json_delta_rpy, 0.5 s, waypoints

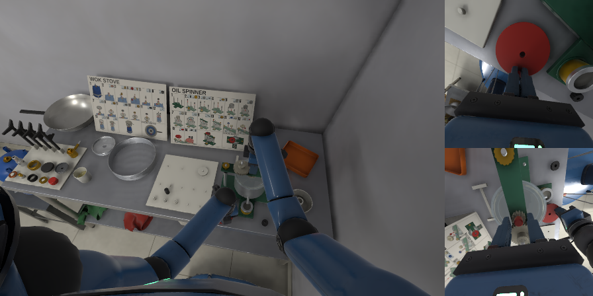R 560 -31 212, 1 -1 -100, -100 1 -1, 35. L 396 55 24, 0 0 -100, 38 -92 0, 8. Base. Camera 102 13 951, 58 10 -81, 17 -98 0

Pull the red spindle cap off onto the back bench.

{"right": {"position": {"x": 0.3, "y": 0.1, "z": 0.9}, "grip": 0.00}, "left": {"position": {"x": 0.2, "y": 0.4, "z": -1.0}, "rotation": {"roll": 0.1, "pitch": 0.2, "yaw": 0.1}, "grip": 0.39}, "base": {"forward": 0.3, "left": -0.1, "turn_left": 0.0}}
